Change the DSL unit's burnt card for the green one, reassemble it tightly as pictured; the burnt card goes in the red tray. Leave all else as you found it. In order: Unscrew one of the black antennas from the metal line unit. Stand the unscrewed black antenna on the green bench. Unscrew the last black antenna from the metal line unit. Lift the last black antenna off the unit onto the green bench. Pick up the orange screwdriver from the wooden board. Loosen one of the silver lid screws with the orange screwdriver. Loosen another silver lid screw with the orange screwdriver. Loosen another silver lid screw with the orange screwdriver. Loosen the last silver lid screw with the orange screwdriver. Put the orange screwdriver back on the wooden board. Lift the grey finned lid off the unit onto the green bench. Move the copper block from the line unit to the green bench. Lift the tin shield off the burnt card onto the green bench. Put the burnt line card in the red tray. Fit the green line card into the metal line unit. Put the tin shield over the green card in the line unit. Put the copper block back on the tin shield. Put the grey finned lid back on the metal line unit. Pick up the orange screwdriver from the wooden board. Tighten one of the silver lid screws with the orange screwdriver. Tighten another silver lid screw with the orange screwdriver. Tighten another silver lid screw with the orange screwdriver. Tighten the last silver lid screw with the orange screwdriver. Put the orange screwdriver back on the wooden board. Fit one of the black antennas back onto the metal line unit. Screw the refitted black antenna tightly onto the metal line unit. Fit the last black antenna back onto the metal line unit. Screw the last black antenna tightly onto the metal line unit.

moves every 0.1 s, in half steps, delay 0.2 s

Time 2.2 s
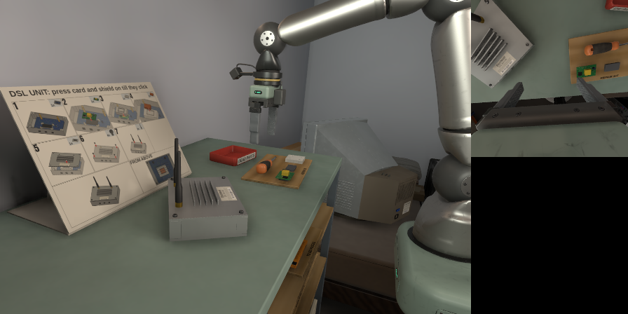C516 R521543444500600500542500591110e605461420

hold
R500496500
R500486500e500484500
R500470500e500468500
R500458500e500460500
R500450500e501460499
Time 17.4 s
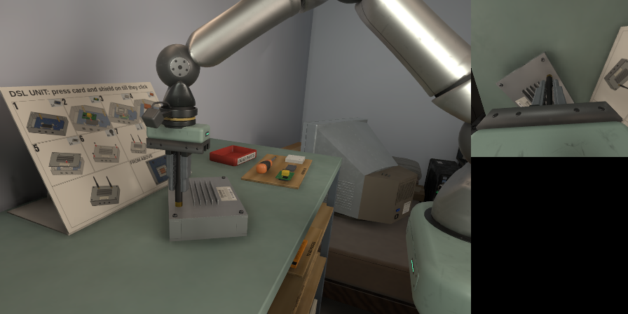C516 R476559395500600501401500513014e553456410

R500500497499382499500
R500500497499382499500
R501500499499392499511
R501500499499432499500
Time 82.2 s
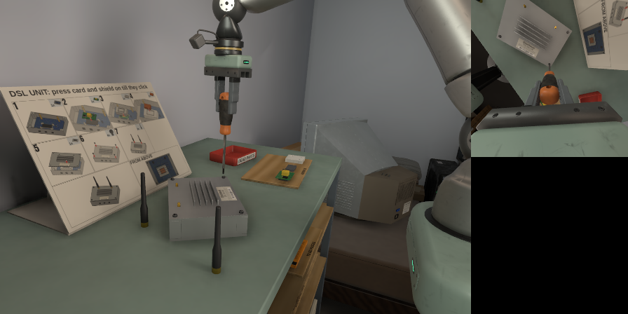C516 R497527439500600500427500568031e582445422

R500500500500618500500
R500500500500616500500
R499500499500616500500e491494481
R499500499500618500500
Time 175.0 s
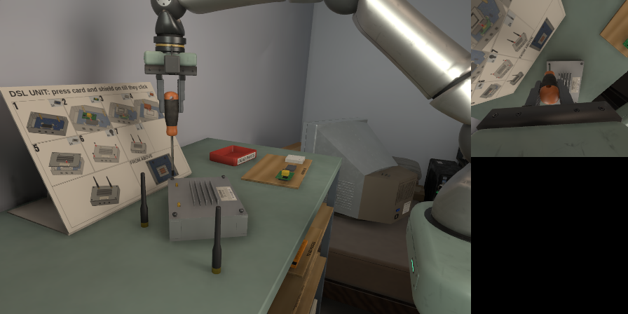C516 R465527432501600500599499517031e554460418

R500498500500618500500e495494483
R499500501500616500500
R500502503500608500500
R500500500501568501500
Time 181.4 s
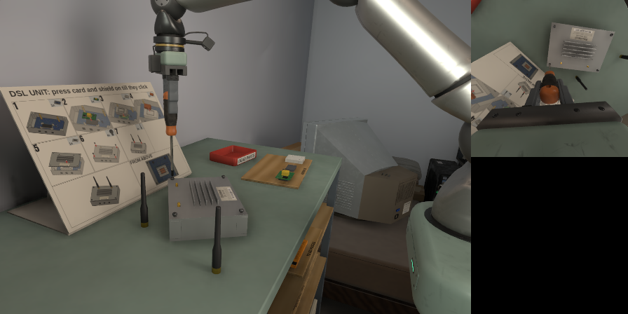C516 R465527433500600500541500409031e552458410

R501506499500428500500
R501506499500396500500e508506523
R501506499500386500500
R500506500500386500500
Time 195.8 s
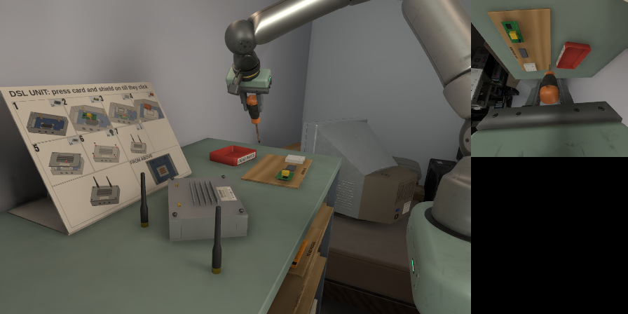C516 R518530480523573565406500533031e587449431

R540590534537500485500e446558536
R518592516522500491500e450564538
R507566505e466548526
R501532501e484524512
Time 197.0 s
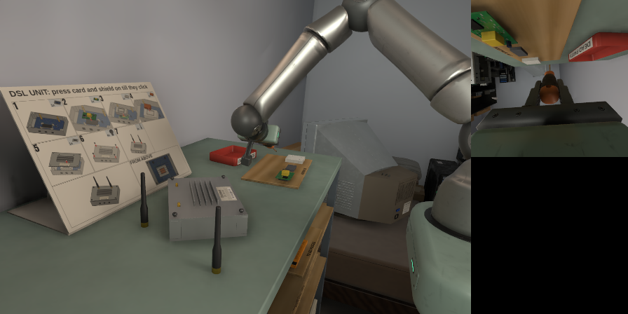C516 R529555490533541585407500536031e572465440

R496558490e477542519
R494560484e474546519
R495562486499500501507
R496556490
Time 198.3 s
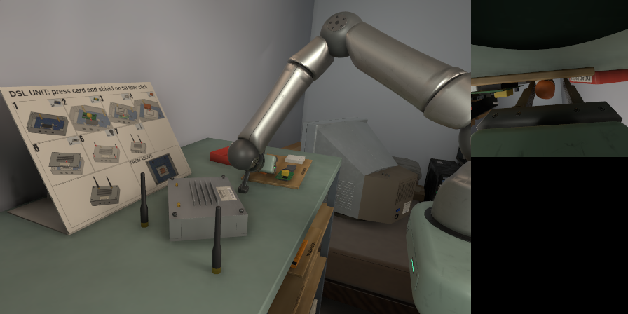C516 R528575486533541585407499536055e563479445

R478432461486492505500e533440477
R455452427473486509500e531440472
R436474398459478511500e531448474
R427494382446472515500e533460486
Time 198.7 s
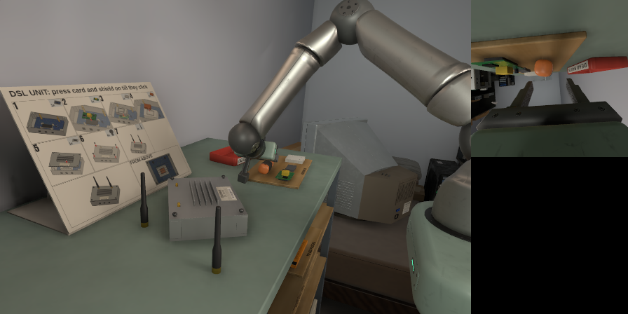C516 R525565483530545584406500533068e567470442

R424502374439470513500e530476497
R425502368437470509500e524494508
R423502367436470504500e512514519
R426500367436470502500e497534530
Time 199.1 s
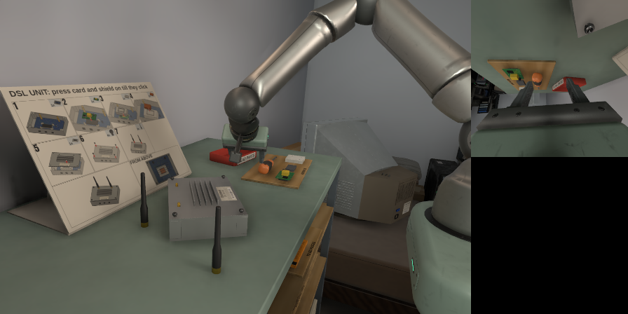C516 R511561458509576565401500514068e574461438

R429498370436470499500e484552536
R436498377439472496500e472564537
R447498402455478495500e465558524
R463498431472486496500
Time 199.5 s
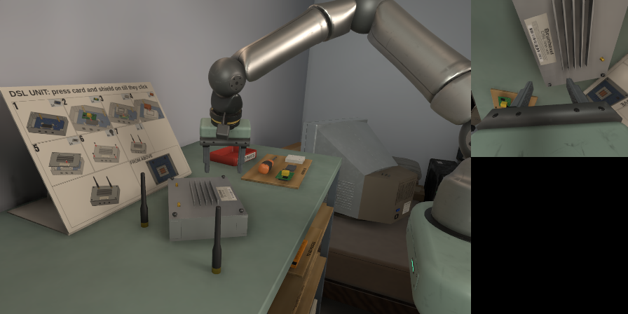C516 R495561428498597524400501491068e573467443

R479500460485492498500
R491500484
hold
hold
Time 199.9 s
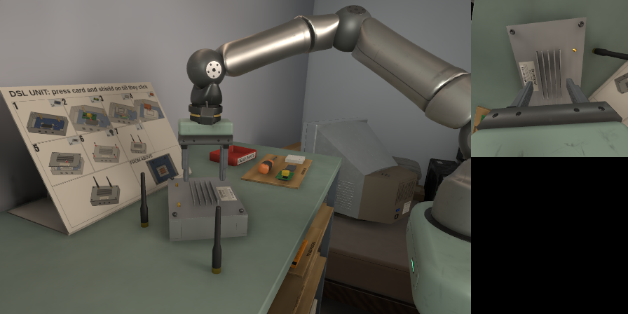C516 R487560412500600501402500479068e567476446

hold
R500528500
R500550500
R500540500
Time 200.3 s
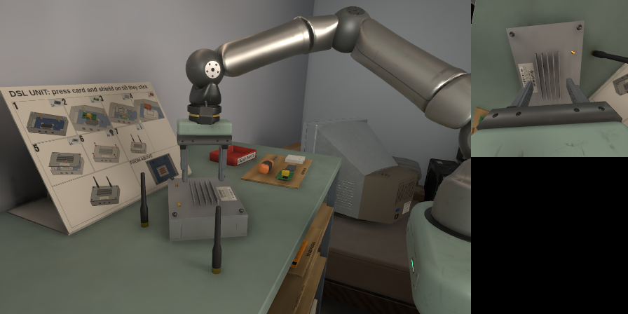C516 R486560412500600500402500479068e566476446

R500516500
hold
hold
R500500500500502500460
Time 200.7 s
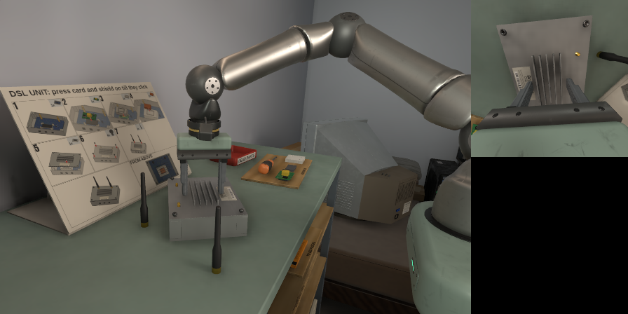C516 R486568412500600500402500479068e564479446

R500500500500502500460
R500500500500500500460
R500500500500500500490
R500500500500500500490
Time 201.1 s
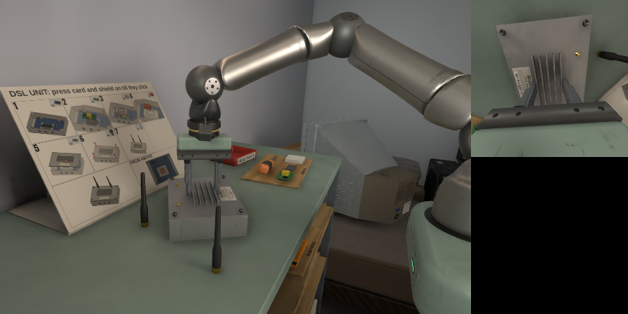C516 R486568412500600500402500480051e564479446

R500500500500500500490
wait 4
R500496500
R500494500
R500488500
R500484500
R500486500
R500490500
Re501506504
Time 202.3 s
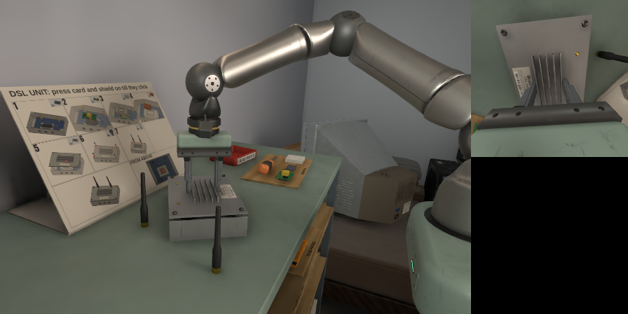C516 R486566411500600500402500480051e565478446

hold
hold
hold
R500494500
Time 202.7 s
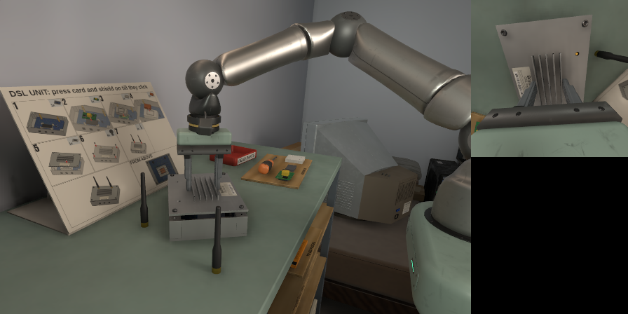C516 R486565412500600500402500480051e565479446

R500486500
R500460500
R500432500
R500404497
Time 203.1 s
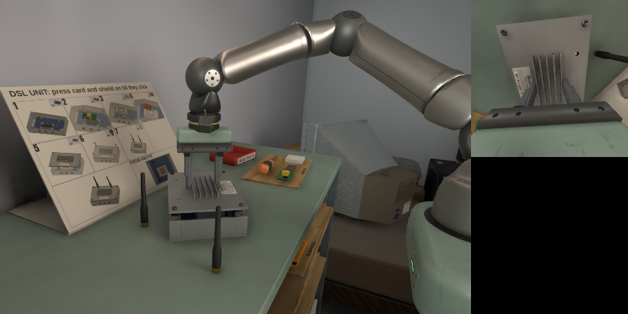C516 R486564411500600500402500480051e565478446

R493390490500502500500e512460478
R472416458500512500500e480474467
R449456424500522500500e443488450
R433486401500528500500e422500436
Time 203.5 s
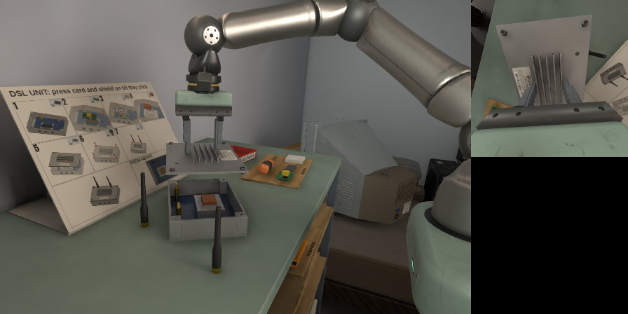C516 R485543410500600500402500482051e569470443

R426498394500534500500e414510427
R425504392500538500500e414516422
R425506389501538501500e419522415
R427506391501538501500
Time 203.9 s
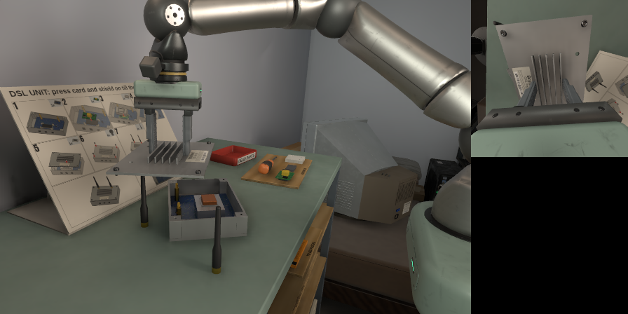C516 R470540388501600500400501505051e553470429

R427506391499536501500
R429512397499532501500
R437526408501526501500
R459566440501516501500e457556447
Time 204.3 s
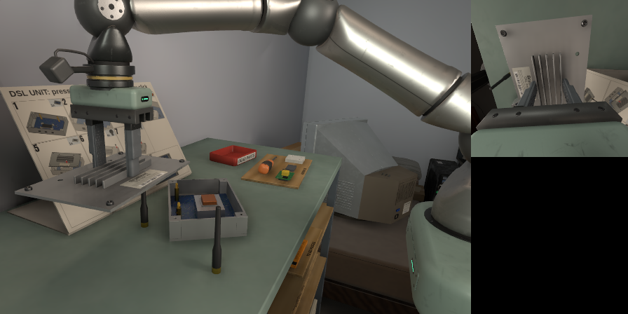C516 R454542364500600499406501533051e536476409

R481604474
R493620498
R500614500
R501592501
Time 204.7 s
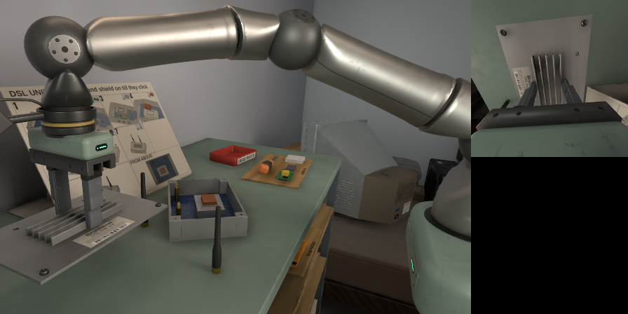C516 R447559353500600500410500543051e526487396

R501566501
R501536501e495522507
R501514501500500500518
hold
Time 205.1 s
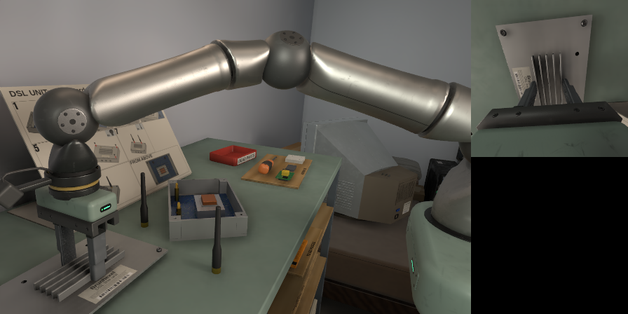C516 R447578352500600500409500542051e523496396

hold
hold
hold
R500502500
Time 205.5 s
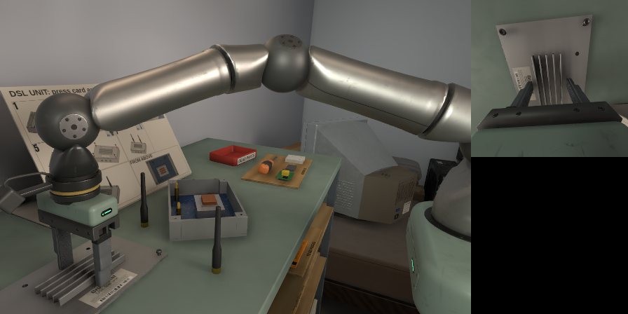C516 R447578353500600500410500543069e523498397

hold
hold
hold
hold
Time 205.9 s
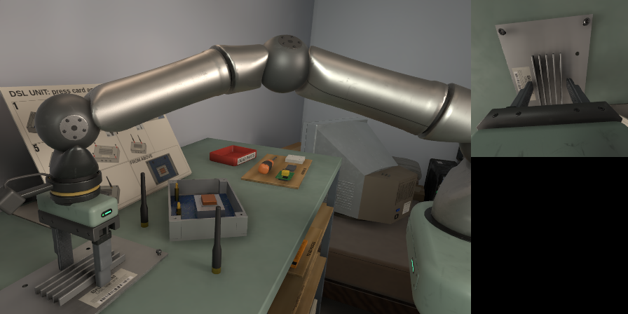C516 R447579353500600500410500543069e523498397

R500470500
R500434500
R501402501
R503388506500500500478
R519400523500494500500e526450522
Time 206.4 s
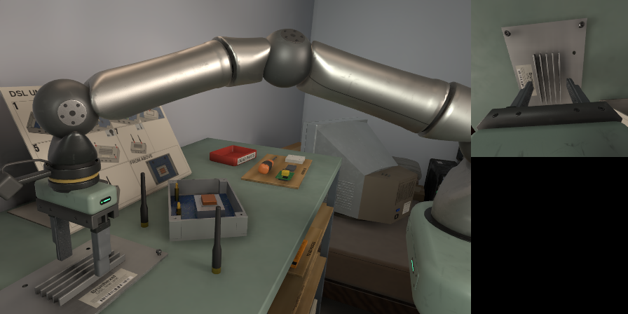C516 R447572353500600500410500543069e524494397

R536426548500488500500
R556462579499478499500
R573488594499468499500e564458599
R578500602500464500500e571466601
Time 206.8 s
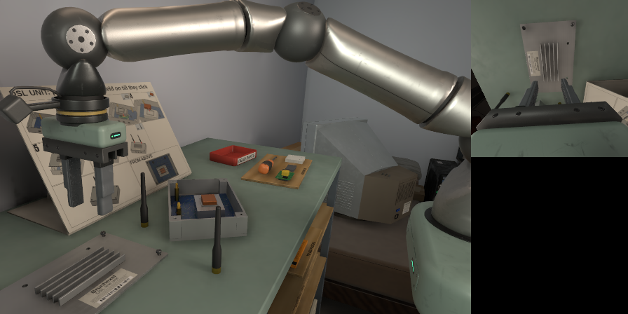C516 R451551358499600500408499538047e530482402

R578502602500462500500e575472594
R579502604500462497500e580478587
R578502605500464497500e583482581
R578500602500464500500e588486574
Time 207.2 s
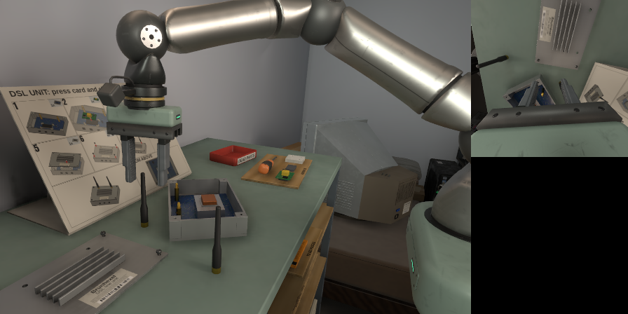C516 R465549377499600500401499517047e545474423

R575506599500466500500e586492567
R559532579500476497500e562506552
R540556553500486497500e532520538
R520564525e509526524
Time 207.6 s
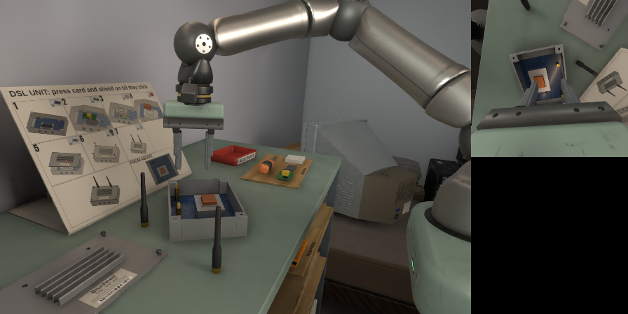C516 R482549400499600500401499489047e564471440

R507558510500498500500
R499538501
R499516499
hold
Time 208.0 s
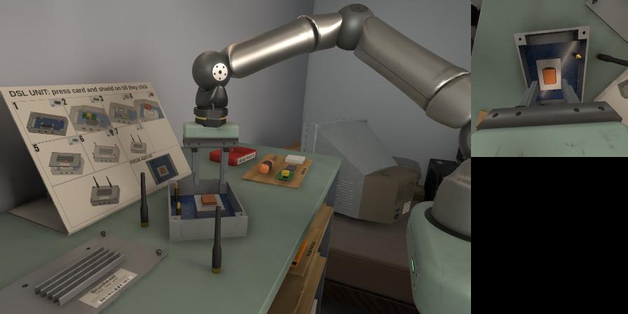C516 R490563410500600500402500479047e568476446

R500500500
hold
hold
R501522499
R501540499
